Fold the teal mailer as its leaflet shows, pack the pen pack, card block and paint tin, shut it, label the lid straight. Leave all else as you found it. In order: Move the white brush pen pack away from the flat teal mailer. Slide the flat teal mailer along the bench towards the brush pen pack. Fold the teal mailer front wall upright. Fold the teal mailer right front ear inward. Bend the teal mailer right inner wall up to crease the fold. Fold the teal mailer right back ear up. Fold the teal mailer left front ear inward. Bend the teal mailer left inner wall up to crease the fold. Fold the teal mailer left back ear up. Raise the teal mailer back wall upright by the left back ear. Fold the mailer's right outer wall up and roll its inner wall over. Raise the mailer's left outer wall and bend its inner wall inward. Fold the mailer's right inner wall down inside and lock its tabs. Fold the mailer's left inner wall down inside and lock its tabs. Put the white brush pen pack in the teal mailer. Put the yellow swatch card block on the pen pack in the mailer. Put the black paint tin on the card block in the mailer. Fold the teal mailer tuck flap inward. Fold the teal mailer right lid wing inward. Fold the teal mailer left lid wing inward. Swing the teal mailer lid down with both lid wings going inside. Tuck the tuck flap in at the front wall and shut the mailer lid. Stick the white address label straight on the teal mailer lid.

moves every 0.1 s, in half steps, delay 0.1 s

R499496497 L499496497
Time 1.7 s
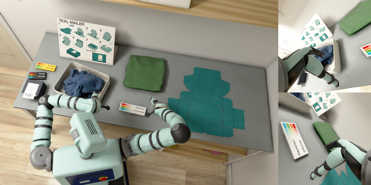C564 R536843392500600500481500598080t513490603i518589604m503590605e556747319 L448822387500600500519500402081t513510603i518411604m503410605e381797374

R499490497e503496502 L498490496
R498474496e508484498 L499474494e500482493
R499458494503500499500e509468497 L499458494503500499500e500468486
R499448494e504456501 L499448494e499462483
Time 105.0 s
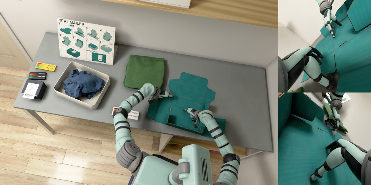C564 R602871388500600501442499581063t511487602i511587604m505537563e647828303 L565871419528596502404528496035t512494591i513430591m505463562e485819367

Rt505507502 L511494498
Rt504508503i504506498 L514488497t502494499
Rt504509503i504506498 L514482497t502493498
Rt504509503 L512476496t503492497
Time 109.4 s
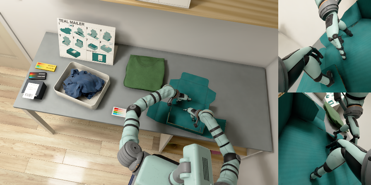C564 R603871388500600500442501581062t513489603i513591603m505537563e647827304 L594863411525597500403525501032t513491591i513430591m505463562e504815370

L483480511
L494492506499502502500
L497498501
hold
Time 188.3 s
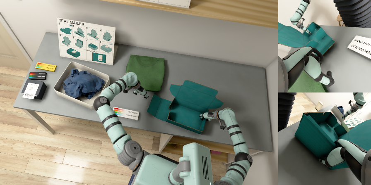C564 R629868378500600499406500535004t512533603i513549604m503550604e659817301 L515855415492600503407491535032t513491591i513430592m505464563e460783367

Rt504518492i503486494m500495498 L492544502
Rt504517493i503486495
Rt504516493i503487495 L501498496
hold
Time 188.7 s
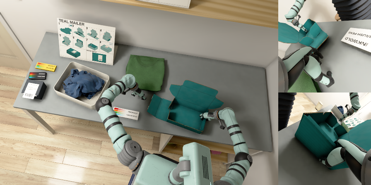C564 R629868379500600499406500535004t512533603i515549604m503550604e659817301 L513864416491600503407491535032t513491591i513430592m505464563e462789368

Rt502515494i501488495m501496498
Rt502514495i501489496
Rt501513495 Lt500501500i500498500
Lt501508506i500489503m499496510
Lt501519509i502474503m498479528
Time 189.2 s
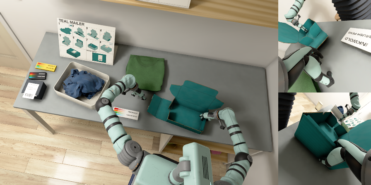C564 R629868379500600499406500535004t513532603i518549605m504550604e659817301 L513864416491600503407490535033t513492592i513429592m505464563e462789368

Lt501529504i504467499m498445532
Lt499532491i505473494m499433517
Li504485494m500450501
Lt499513491m500476494
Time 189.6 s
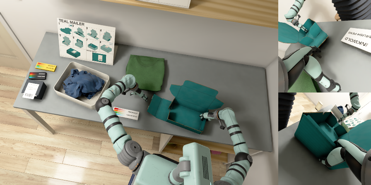C564 R629868379500600499406500535004t513532603i518549605m504550604e659817301 L513864416491600503407490535081t514521597i517394592m503406597e462789368

Lm500489495
Li500499500
L507510497t500494505i500505504m500504504
L516532494t500488509i500511509m500511509
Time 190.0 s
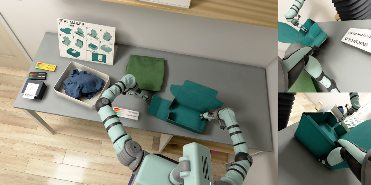C564 R629868379500600499406500535004t513532603i518549605m504550604e659817301 L513864416491600504407490535081t513531589i518390590m503390591e462789368

Rt501512495i499490496 L534534489i500511509m500512509
L556514479502502501500t500492505i500511508m500512508
Ri499491496 L572496470500502500500t500496503i500513508m500513507e527498513
L580486466499500494500t500497502i500514506m500512504e526496512
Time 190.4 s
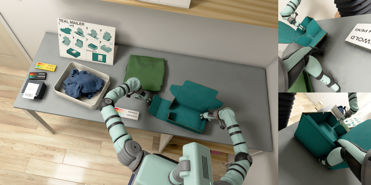C564 R629868379500600499406500535004t513532603i518548605m504549604e659817301 L523870413491600504407490536081t513519598i518403600m503405602e466793369

Rt501515494i499490496m500496498 L580476466497500491500t500496502i500514504m500512502e524498511
Rt501516494i499489496m500495498 L575458470494500487500t500494503m500504500e518494509
L571444472494500487500t500492504m500504500e516486508
Rt502517493 L566432472t500490503
